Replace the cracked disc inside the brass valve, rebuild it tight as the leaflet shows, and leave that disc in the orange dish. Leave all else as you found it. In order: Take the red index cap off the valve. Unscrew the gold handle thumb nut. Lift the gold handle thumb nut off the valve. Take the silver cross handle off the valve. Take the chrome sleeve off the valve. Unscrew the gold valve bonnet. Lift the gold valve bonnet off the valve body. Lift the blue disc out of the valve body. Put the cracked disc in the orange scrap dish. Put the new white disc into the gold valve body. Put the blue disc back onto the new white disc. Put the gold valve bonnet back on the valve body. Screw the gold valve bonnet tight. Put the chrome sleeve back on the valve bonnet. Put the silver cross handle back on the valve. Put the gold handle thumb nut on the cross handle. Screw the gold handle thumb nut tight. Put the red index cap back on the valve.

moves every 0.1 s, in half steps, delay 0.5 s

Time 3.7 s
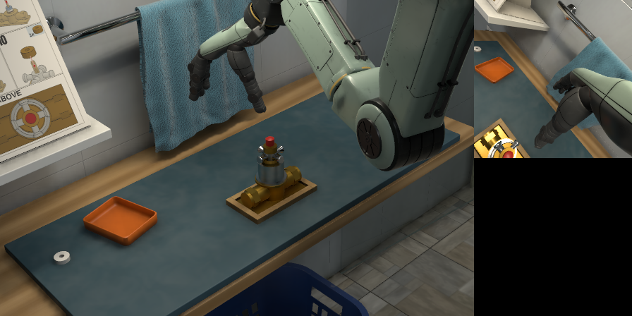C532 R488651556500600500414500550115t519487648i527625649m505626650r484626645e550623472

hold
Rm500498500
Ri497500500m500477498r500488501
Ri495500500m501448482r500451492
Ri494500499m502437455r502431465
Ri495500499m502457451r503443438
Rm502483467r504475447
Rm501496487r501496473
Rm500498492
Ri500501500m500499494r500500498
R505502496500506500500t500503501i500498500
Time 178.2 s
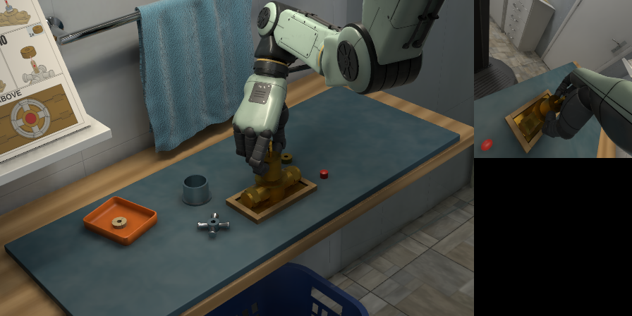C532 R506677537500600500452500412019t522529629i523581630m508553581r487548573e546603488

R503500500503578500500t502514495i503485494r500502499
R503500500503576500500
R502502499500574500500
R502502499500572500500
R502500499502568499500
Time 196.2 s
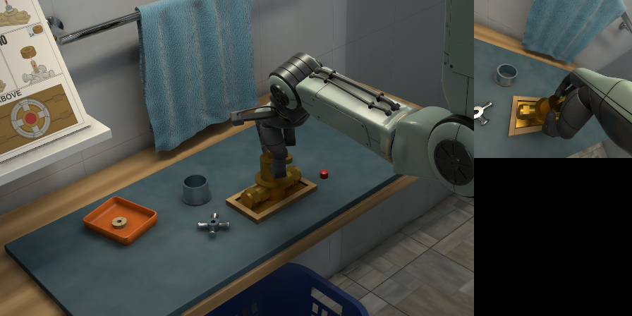C532 R508678537500600500488500599019t522529629i523581630m508553577r487551568e567612439

R500500497500576500500
R500500497497576500500
R499500498497576500500
R499500498499576498500m500501499r500501500
R499500498499560498500t501507498i501493498
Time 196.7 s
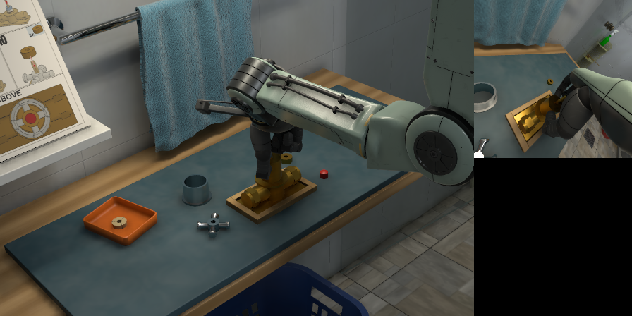C532 R508678536500600500543500590019t522529629i523581630m508553577r487551568e561612448

R500500497499532498500t501500500i500499500m500499500r500499500
Rt500499500i500501500m500499501r500499500
R502500499500496500500
R501500502500480500500t499499500
R501500502498464501500t499498500i500501500
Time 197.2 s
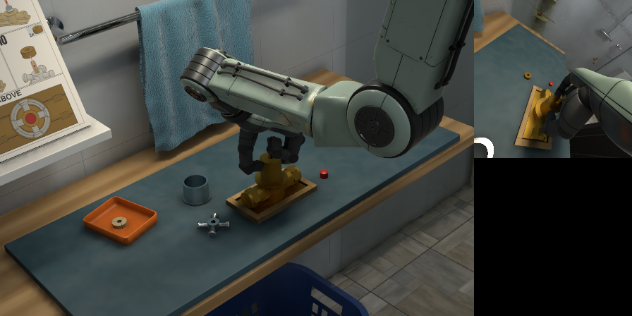C532 R507678536500600500593500538019t522529629i523581630m508554576r487551568e544610463

R501500502500448503500t499495499i499506499m500500501r500500501
R501500502501434502500t498493501i499508499m500499506r500499506
R501500502503426500500t499496500m500500507r500497507
R501500502501424502500t500500499i500502500m500500507r500498508
R501500502501424502500i500499500m500500507r500500506
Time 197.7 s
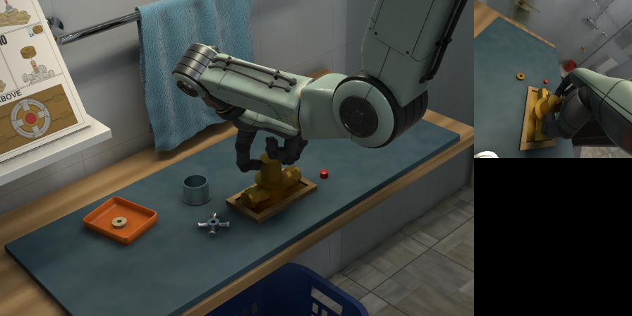C532 R507678536500600500595500530022t523528629i523583631m508553577r487550568e542609465

R500498503503426500500
R500498503503430500500r500500502
R500498503501438502500m500500501
R500498503502442503500
R500498503502446503500
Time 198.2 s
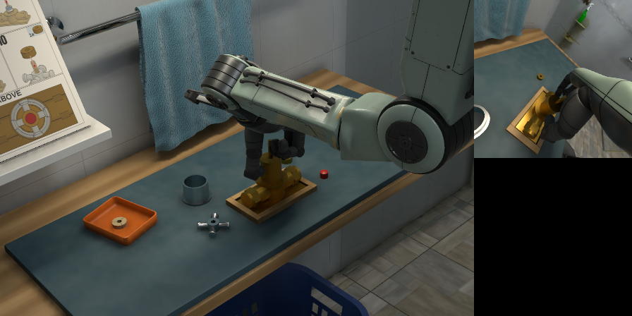C532 R508678536500600499561501580031t521521629i522591630m508553584r487548575e556612452

R500500503501452502500
R498498501501454502500
R498498501501456502500
R500498503501456502500
R500500503501456502500
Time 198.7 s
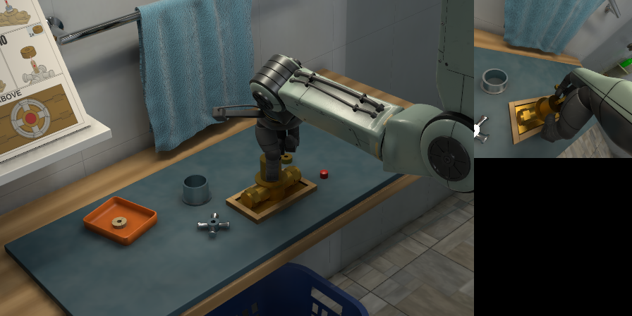C532 R508678537501600499507501600030t522522628i522590630m508552589r487548579e566612441

R498500501500456500500
R498500501500456500500
R498500501500454500500
R500500500500452500500
R500500503498450501500
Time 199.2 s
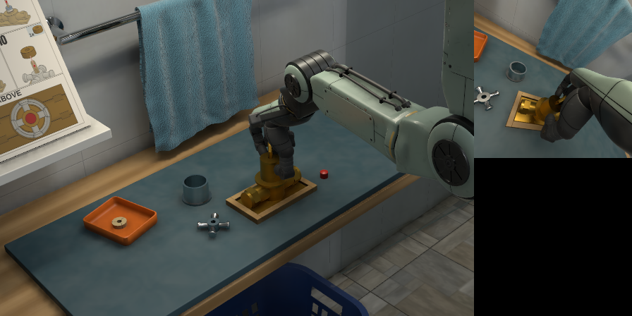C532 R508678537500600500458500591030t522522628i522590630m508552589r487548579e567611437

R498500501497446500500
R498500501499440498500
R498500501500432500500
R497500500498428501500
R497500500499426498500
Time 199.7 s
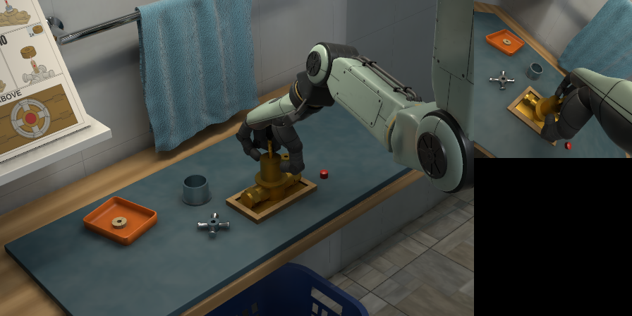C532 R507678537500600501423500564030t522522628i522590630m508552589r487548579e563612441

R498500501499424498500
R499500498497424500500
R499500498498426497500
R499500498498426497500
R498500497499424498500t500503500i500497500
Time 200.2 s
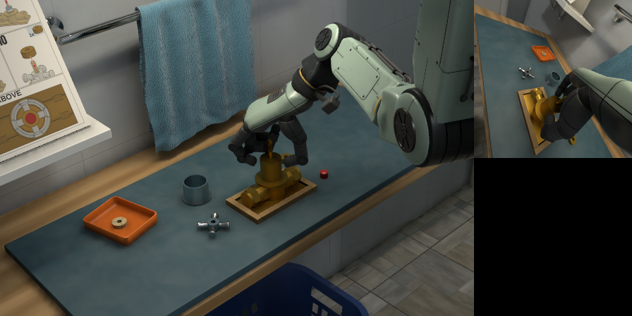C532 R506678537499600501400499508030t522522628i522590630m508552589r487548579e559612457

R498500497499424498500t500505500i500495500
R500500497498432497500
R500498497499452496500t500504500i500496500
R500498497500472497500t500503500i500495500
Rt500498500
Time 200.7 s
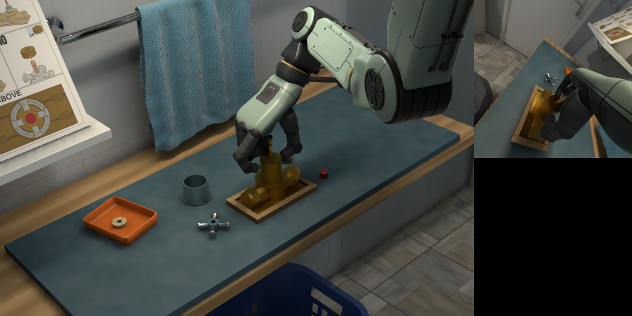C532 R506678537499600501420500440030t522522628i522590630m508552589r487548579e552607478

R500500500499498498500t500499500i500500501
Rt501504499i501497499m500500499r500500499
Rt501511497i501491496m500500496r500500497
R500500500500508500500t502517495i503484493r500500496
R500500500500524500500t503525490i505476488m500500496r500500496
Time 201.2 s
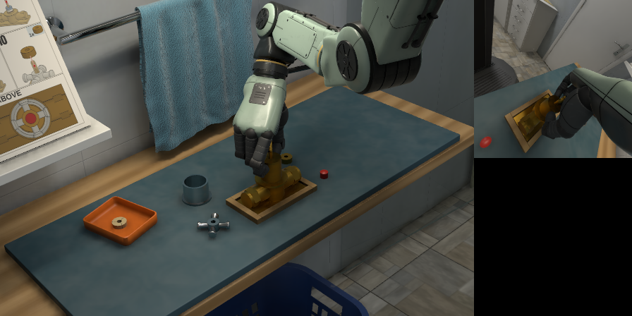C532 R506678537500600500459500409022t522527629i523584630m508552589r487548579e544602489

R500500500500542500500t503528489i505474486m500500496r500500497
R503500500500558500500t503530487i503472485m500500496r500500497
R504502499500568500500i501472484m500500496r500501497
R504502499500572500500t504530486m500500496r500501497
R503502500502574499500m500500496r500501497
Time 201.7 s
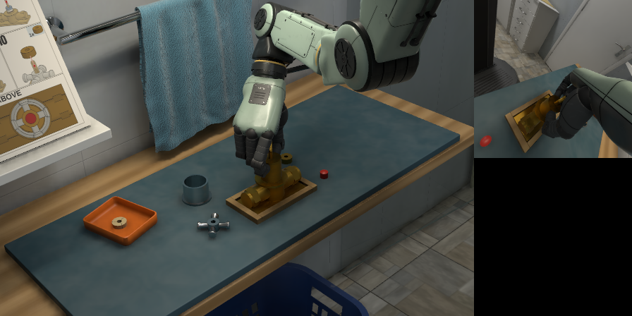C532 R506678537500600500460500408019t522529628i523581630m508552586r487548576e544602489

R503502500502574499500
R502502499501572502500m500501498r500501498
R502502499501572502500
R502502499502572499500m500501499r500502498
R502502499502574499500
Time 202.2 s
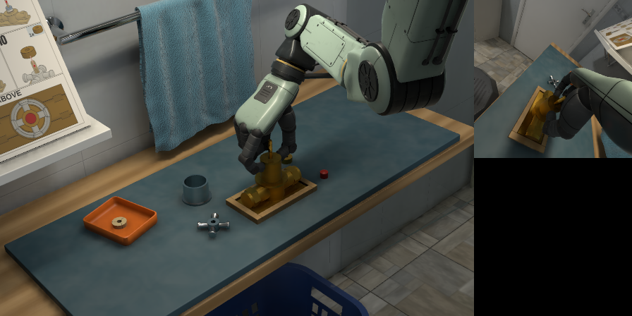C532 R506678537500600499418500443018t521530629i524581631m508553579r487549571e552607478

R502502499502572499500
R502502499502566499500
R502502499500560500500
R502502499500556500500
R500502497502552499500
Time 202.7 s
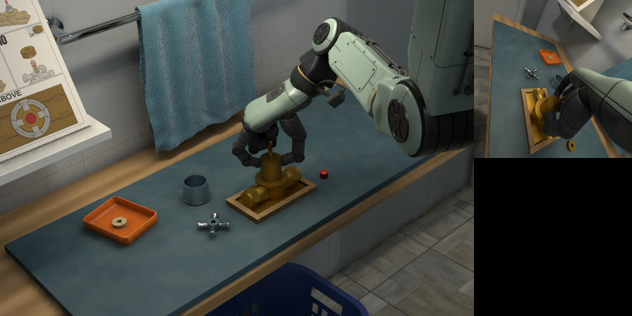C532 R507678538500600499400500509018t522530629i524581631m508554576r487551568e558612458

R500502497502548499500
R500502497500546500500
R500502497500544500500
R500502497500544497500
R500502497500544497500
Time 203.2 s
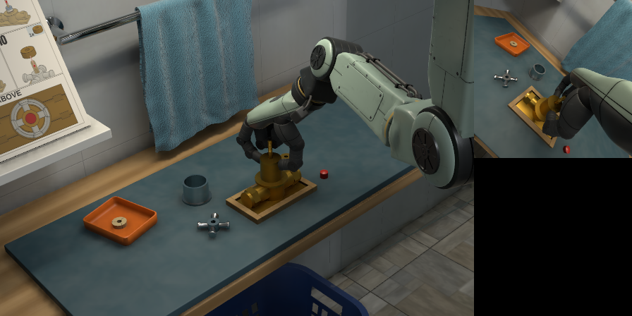C532 R507678537500600499424500565019t522530629i524581631m508554576r487552567e563612442

R500502497500544500500
R500502497500544500500
R500502497499546498500
R499502498499550498500
R499502498499554498500
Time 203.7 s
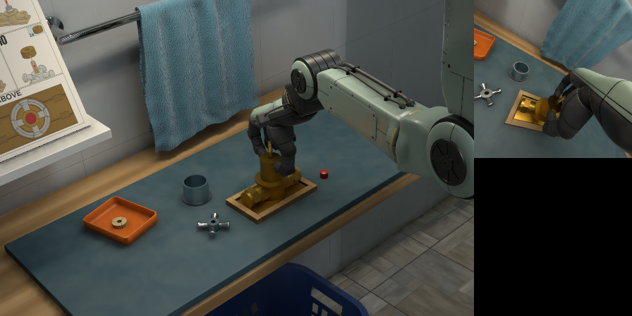C532 R508678537500600500459500591018t522530629i524582631m508554576r487552567e567611437

R499502498500554500500
R499502498499552498500t506529486
R499502498499548498500
R499502498499542498500
R500502500497528500500
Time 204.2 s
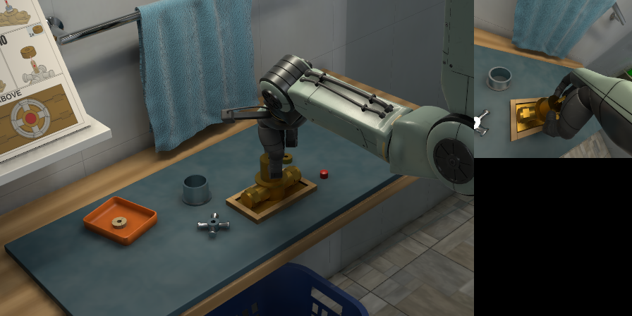C532 R508678537500600500502500600018t522530629i524582631m508554576r487552567e567612440

R500500500497512500500
hold
hold
R500502500500512500500
R500502500500526500500
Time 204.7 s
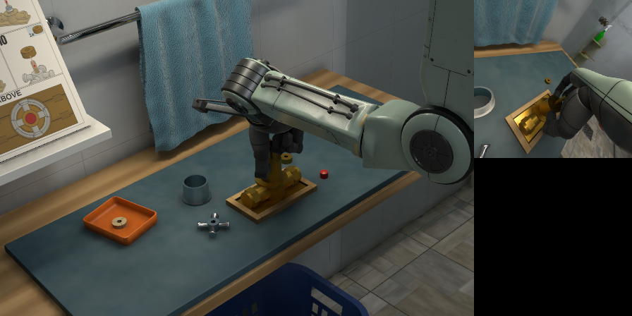C532 R508678536500600501547499588018t521530629i524582631m508554576r487552567e560612448

R499502498498536501500
R499502498497544500500
R500502497497550500500
R500502497499552498500
R500502497499550498500t512530485i503471484
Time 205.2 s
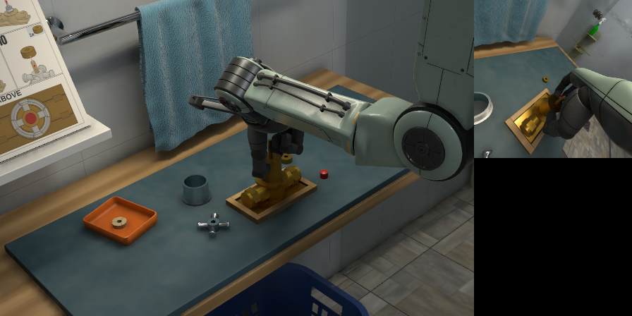C532 R508678536500600501553500585018t521530629i525582631m508554576r487552567e558612450

R500502497498544501500
R498502501500526500500
hold
Rt515530485
hold
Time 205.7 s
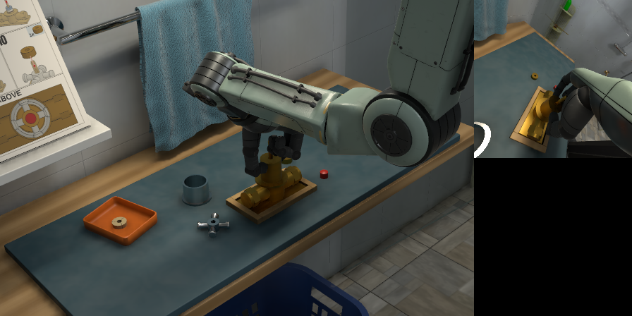C532 R507678536499600501579500561018t515531629i526582631m508554576r487552567e549611458

R500500500500500500500
hold
hold
hold
R500500500500500500500t515530484
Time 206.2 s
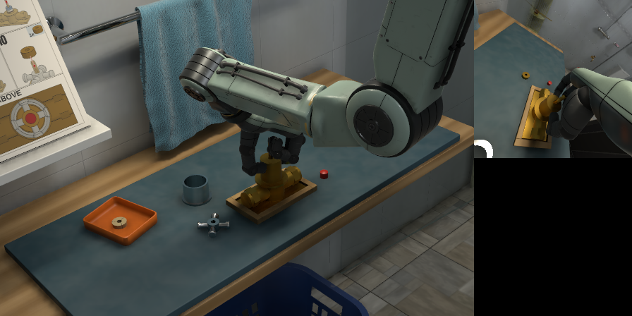C532 R508678535500600500591500542017t515531629i525581631m508554576r487552567e545610461

hold
hold
hold
Rt513530486i503473485
R498500504500508500500t508515494i501486494
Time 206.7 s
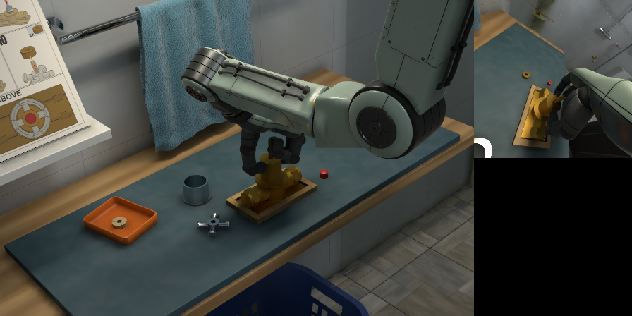C532 R508678535499600500590501543017t516531629i525581631m508554576r487552567e546610461

R495500507500510497500t499500500i500499500
R496500508500510497500t500499500i499500500
Ri500501500
R497500505t503498500
Rt503498500i500501500
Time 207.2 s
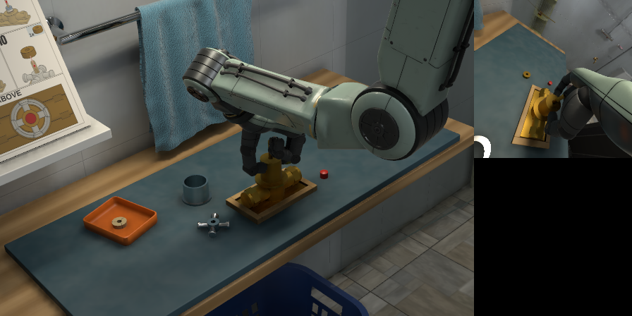C532 R508678535499600500589501545017t518531630i526581631m508554576r487552567e547610460

Rt503494499i499505499m500500501r500499501
Rt503491501i498509500m500499506r500498506
Rt501489507i496511506m500500507
Rt498494509i496508509m500500507r500499507
Rm500500507r500499506
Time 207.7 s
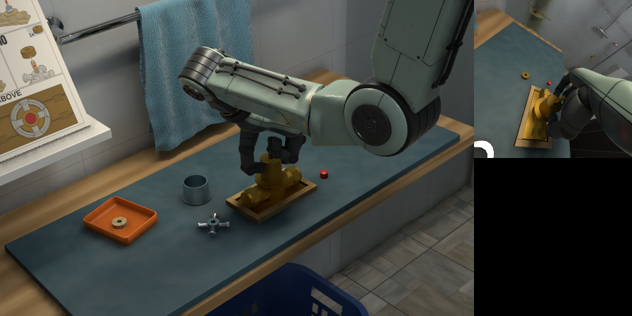C532 R508678535500600500591500540020t516529630i525583631m508554576r487552567e545610462

Rm500499506r500499505
Rr500499503
Rt502500500m500500502r500500502
Rt503499500
hold
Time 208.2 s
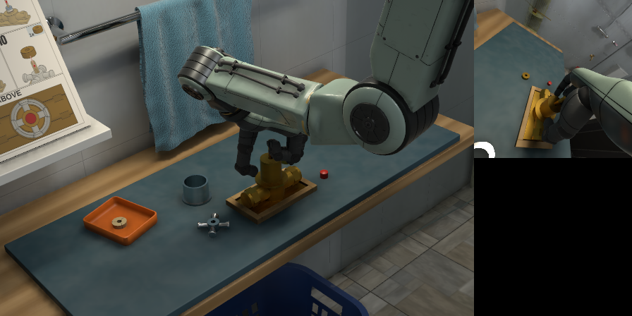C532 R507678536500600500592500540039t518517637i521596639m508553584r487549575e544610462

hold
hold
R500488500500498500500
R500470500500494500500
R500450500500488500500
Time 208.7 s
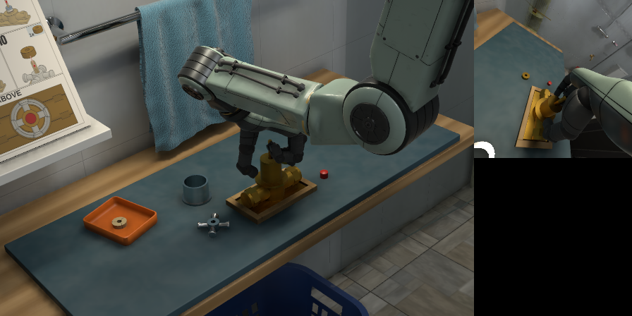C532 R507678536500600500592500540038t519517639i520596640m508553589r487549580e544610462

R500432500500484500500
R500434500500486500500
R497448500500488500500
R488464502500480500500
R477476503499466498500
R468492505499452498500
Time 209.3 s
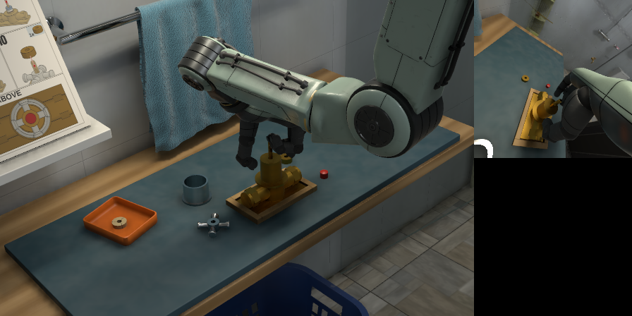C532 R507671536500600500590500545039t520517639i520596640m508553590r487549580e546610461

R461506505500444500500
R458516505501440502500
R457522506501438502500
R458526505501438502500
R457528504501438502500
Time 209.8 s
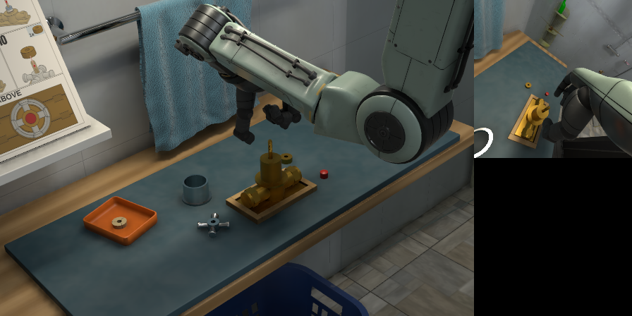C532 R505658536500600500578500562039t520516639i520596640m508553590r487549580e548611458

R458530505501440502500
R457530506500440503500
R457532506500440503500
R457534506501440504500
R458534505501440504500
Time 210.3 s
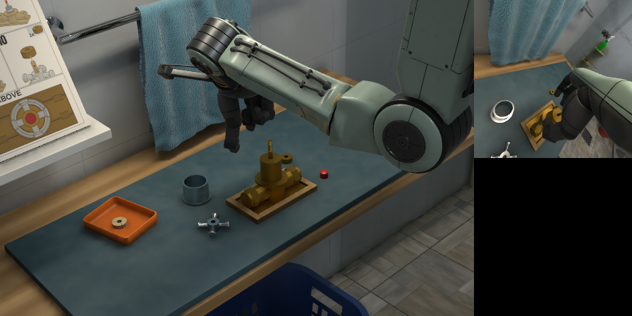C532 R493663538501600499532500595039t520516639i520596640m508553590r487549580e554612453

R458532505500442503500
R464528506501452502500
R472522504500462503500
R481516502500474503500
R488508502500486503500
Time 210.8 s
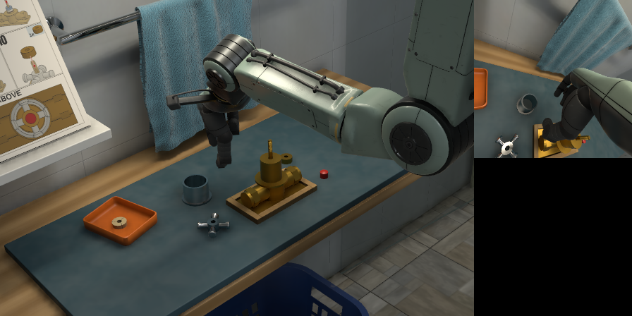C532 R481671539501600499475501597039t520516639i520596640m508553590r487549580e555612453

R496504501500494503500
hold
hold
R500500500500500500500
hold
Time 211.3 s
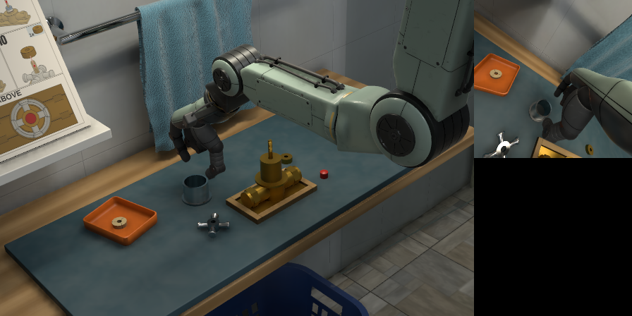C532 R473678540501600500439501579039t520516639i520596640m508553590r487549580e552611457

hold
R498512497
R496524495
R496536495
R496542498
R500534500
R500522500t500502497i500498497
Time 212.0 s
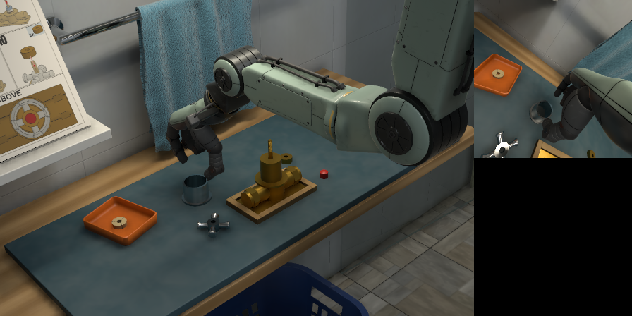C532 R472679540500600500435500576039t520516639i520596640m508553590r487549580e552611457

R500514500t501505492i501495492
R500508500t502505492i502495492
Rt502504494i502495495
Rt501504497i501495498
R500500500i500496499
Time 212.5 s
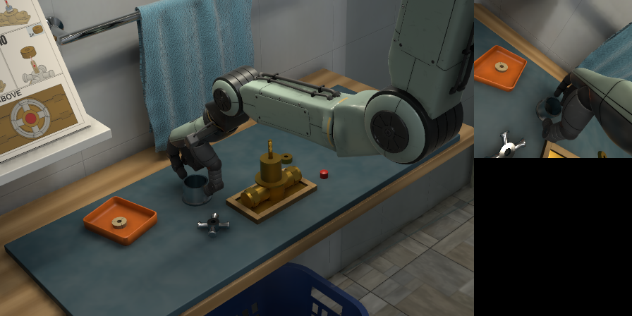C532 R471687540500600500435500576039t520516639i520596640m508553590r487549580e551611458

Rt500500501i500499499
Rt500502500i501497498m500500498r500500498
Rt500506500i501494498m500499496r500500496
R500500500t500507498i501493498
Rt501509497i501492498m500500496r500500496
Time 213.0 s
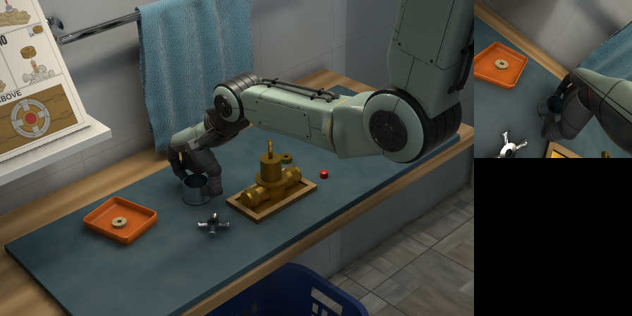C532 R471690540500600500435500576029t522523629i522589631m508553590r487549580e551611459

R500498500m500500496r500500497
R500484500m500500496r500500497
R504464499m500500496r500501497
R517442499
R534426498t500507498m500500496r500501497
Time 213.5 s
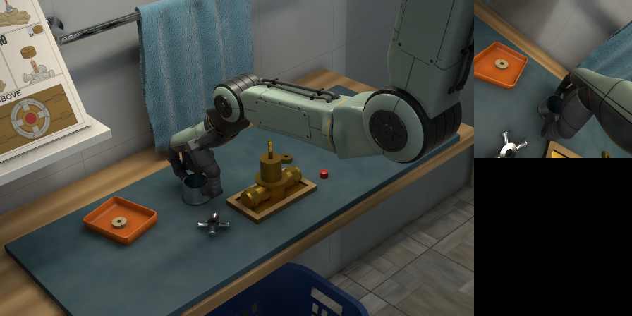C532 R471690540500600500435500576026t522524630i522587630m508552586r487549576e551611459

R553420496
R565418495m500501497r500501497
R575422494
R580426495
R585436494
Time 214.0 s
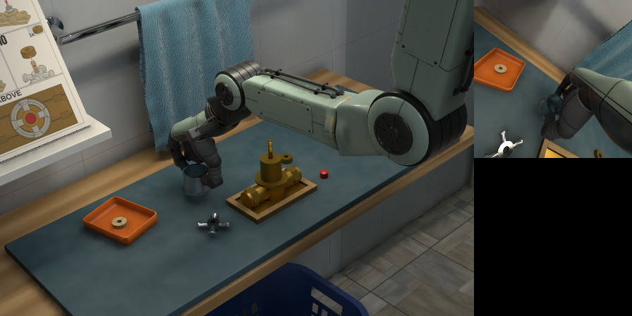C532 R473682540500600500435500576026t522525629i522587630m508552580r487550571e553611456

R585448494
R570472495
R550500496
R527530499
R508550501
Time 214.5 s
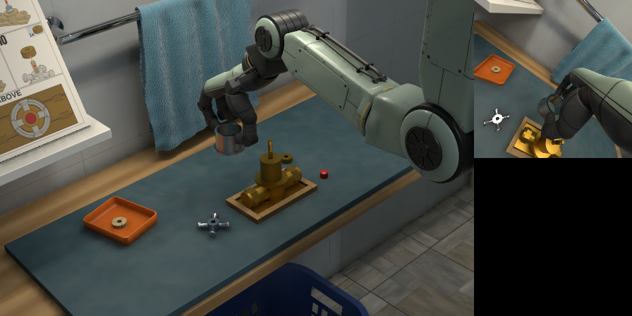C532 R489662539499600500435499576026t522525629i522587630m508553576r487551568e561612447

R503554500
R502546499
R502530499
R500516500
R500506500
